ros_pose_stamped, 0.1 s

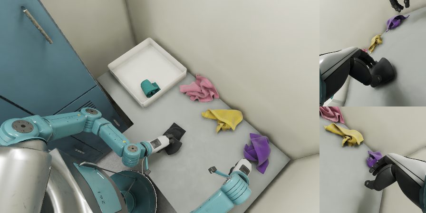R 582 -285 908, 0 0 -100, 100 -1 0, 29, tips 15 25 124, 21 69 125, 4 69 125. L 434 -5 870, 26 -2 -97, -96 9 -26, 38, tips 15 -20 124, 21 -73 125, 4 -73 125. Base. Camera 323 -181 1744, 23 37 -90, 76 -64 -7
right_pose: {position: {x: 0.5822, y: -0.2852, z: 0.9077}, orientation: {x: -0.709, y: -0.705, z: -0.001, w: 0.001}}
right_gripper: {position: 0.0287}
right_thumb: {thumb_x: 0.0150, thumb_y: 0.0249, thumb_z: 0.1241}
right_index: {index_x: 0.0208, index_y: 0.0687, index_z: 0.1252}
right_middle: {middle_x: 0.0040, middle_y: 0.0686, middle_z: 0.1250}
left_pose: {position: {x: 0.4342, y: -0.0049, z: 0.8702}, orientation: {x: -0.669, y: 0.732, z: -0.097, w: 0.089}}
left_gripper: {position: 0.0380}
left_thumb: {thumb_x: 0.0150, thumb_y: -0.0204, thumb_z: 0.1241}
left_index: {index_x: 0.0213, index_y: -0.0734, index_z: 0.1252}
left_middle: {middle_x: 0.0040, middle_y: -0.0733, middle_z: 0.1249}
base: {forward: 0.0000, left: 0.0000, turn_left: 0.000}

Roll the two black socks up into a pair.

right_pose: {position: {x: 0.5822, y: -0.2851, z: 0.9077}, orientation: {x: -0.709, y: -0.705, z: -0.001, w: 0.001}}
right_gripper: {position: 0.0293}
right_thumb: {thumb_x: 0.0152, thumb_y: 0.0251, thumb_z: 0.1243}
right_index: {index_x: 0.0207, index_y: 0.0688, index_z: 0.1252}
right_middle: {middle_x: 0.0044, middle_y: 0.0691, middle_z: 0.1249}
left_pose: {position: {x: 0.4342, y: -0.0046, z: 0.8545}, orientation: {x: -0.665, y: 0.728, z: -0.119, w: 0.112}}
left_gripper: {position: 0.0383}
left_thumb: {thumb_x: 0.0150, thumb_y: -0.0209, thumb_z: 0.1242}
left_index: {index_x: 0.0213, index_y: -0.0735, index_z: 0.1251}
left_middle: {middle_x: 0.0040, middle_y: -0.0734, middle_z: 0.1249}
base: {forward: 0.0000, left: 0.0001, turn_left: 0.000}
